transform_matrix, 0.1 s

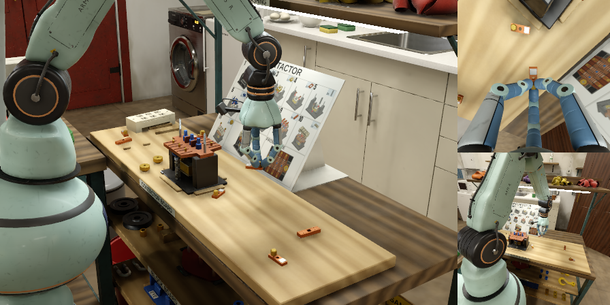R 408 -138 114, 1 0 -100, 99 16 1, 5, tips 0 -10 146, 9 5 146, -9 5 146. Base. Camera -238 -1069 589, 48 79 -37, 86 -52 0
matrix: -0.164 0.986 0.009 0.408 0.986 0.164 0.000 -0.138 -0.001 0.009 -1.000 0.114; gripper: 0.005; thumb: 0.000 -0.010 0.146; index: 0.009 0.005 0.146; middle: -0.009 0.005 0.146
base: 0.000 0.000 0.000

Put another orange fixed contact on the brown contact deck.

matrix: -0.484 0.875 0.000 0.393 0.875 0.484 0.001 -0.088 0.001 0.000 -1.000 0.138; gripper: 0.013; thumb: 0.000 0.008 0.135; index: -0.015 -0.010 0.127; middle: 0.015 -0.008 0.128
